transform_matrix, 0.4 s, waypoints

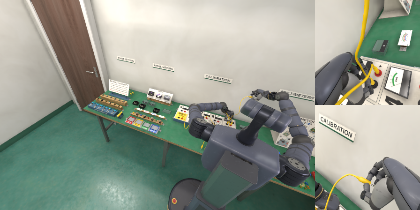R 687 -21 388, 12 43 -89, 84 43 32, 0, tips 19 36 106, 19 56 107, 7 45 63, -10 43 56, -22 42 51. L 651 48 85, -14 -20 -97, -82 57 0, 0, tips 17 -37 106, 20 -52 108, 7 -44 65, -10 -42 58, -21 -41 52. Base. Camera -522 150 1040, 64 42 -64, 56 -82 3
right matrix: -0.522 0.844 0.125 0.687 0.795 0.428 0.430 -0.021 0.309 0.323 -0.894 0.388; gripper: 0.000; thumb: 0.019 0.036 0.106; index: 0.019 0.056 0.107; middle: 0.007 0.045 0.063; ring: -0.010 0.043 0.056; little: -0.022 0.042 0.051
left matrix: -0.551 -0.823 -0.136 0.651 -0.798 0.568 -0.203 0.048 0.245 -0.003 -0.970 0.085; gripper: 0.000; thumb: 0.017 -0.037 0.106; index: 0.020 -0.052 0.108; middle: 0.007 -0.044 0.065; ring: -0.010 -0.042 0.058; little: -0.021 -0.041 0.052
base: 0.000 0.000 0.000

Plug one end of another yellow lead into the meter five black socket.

right matrix: -0.526 0.841 0.131 0.688 0.795 0.431 0.427 -0.021 0.302 0.329 -0.895 0.388; thumb: 0.020 0.054 0.096; index: 0.024 0.036 0.089; little: -0.021 0.041 0.052
left matrix: -0.551 -0.823 -0.139 0.651 -0.798 0.568 -0.200 0.048 0.244 0.001 -0.970 0.069; thumb: 0.019 -0.045 0.102; index: 0.021 -0.044 0.103; middle: 0.007 -0.045 0.062; ring: -0.011 -0.042 0.056
base: 0.000 0.000 -0.001
